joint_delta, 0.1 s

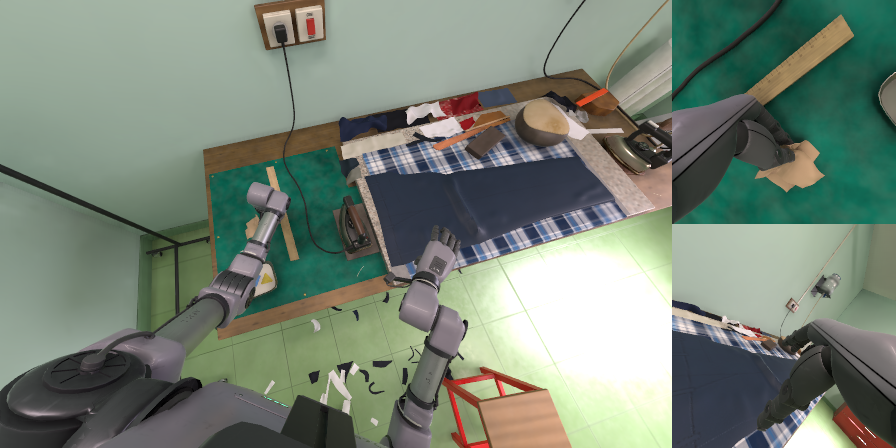R joints -17 -4 129 161 43 -163, 466 -183 245, 53 -12 -84, 81 -22 55, 96, tips 15 -12 123, 26 105 124, 5 106 125, -16 106 122, -40 102 103. L joints 18 9 63 2 -86 -55, 418 404 22, -44 56 -71, -43 56 71, 1, tips 15 -37 125, 21 -52 126, 5 -54 126, -11 -53 122, -30 -54 111. Torso joints 578. Base. Camera 213 18 883, 34 11 -93, 32 -95 0

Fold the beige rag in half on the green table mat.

R500501500500501501500 L502497504497494501529t500514499i502482499m500485500r499487500l497484499 B500500500
